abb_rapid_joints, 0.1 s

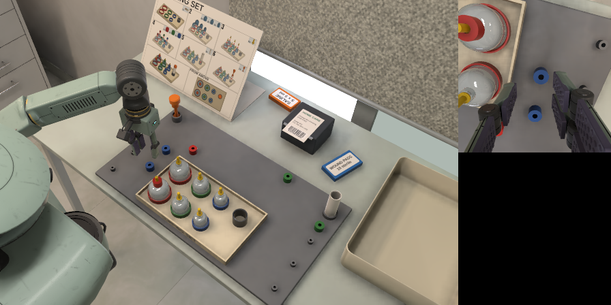R joints -85 107 62 120 60 104 127, 561 120 117, 0 -1 -100, -18 98 -1, 39. Torso joints 598. Base. Camera 59 -514 1044, 52 37 -77, 59 -81 0
MoveAbsJ [-84.5,106.9,61.9,119.6,60.1,104.3,126.5], vmax, fine, tool0;
g_MoveTo 39.1;
Set_torso [597.7];
Set_base [0.0,0.0,0.0];

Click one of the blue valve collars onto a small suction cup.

MoveAbsJ [-86.5,106.5,67.6,122.2,63.7,99.0,128.6], vmax, fine, tool0;
Set_base [-0.3,0.2,0.0];
